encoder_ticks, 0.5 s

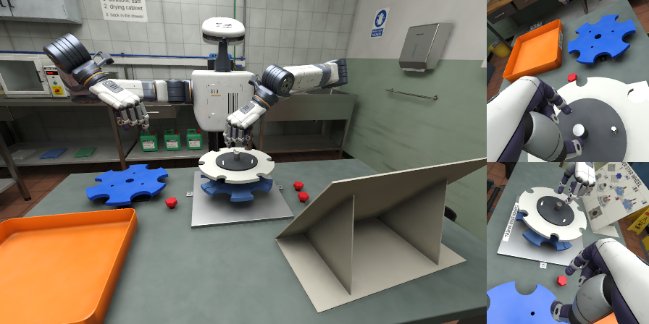R joints 99 66 -77 91 126 -88 -35, 491 -300 226, -16 6 -98, 35 94 0, 27, tips 15 18 124, 15 76 125, 6 43 74, -10 41 66, -21 39 59. L joints 111 32 -103 95 124 -53 -11, 510 0 173, -16 -5 -98, -34 94 1, 23, tips 15 -20 125, 15 -74 126, 6 -43 74, -10 -40 66, -21 -39 59. Torso joints 618. Base. Camera 1154 -100 420, -88 17 -44, 17 98 3
3180,2799,1171,3079,3477,1043,1652,27,15,18,124,15,76,125,6,43,74,-10,41,66,-21,39,59,3315,2406,880,3134,3464,1449,1920,23,15,-20,125,15,-74,126,6,-43,74,-10,-40,66,-21,-39,59,618,0,0,2048

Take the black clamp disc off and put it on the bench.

3180,2799,1171,3079,3477,1043,1652,26,15,18,124,14,75,125,6,44,74,-10,41,66,-21,39,60,3284,2412,868,3149,3435,1480,1920,23,15,-20,125,15,-74,126,6,-43,74,-10,-40,65,-21,-39,59,618,0,0,2048
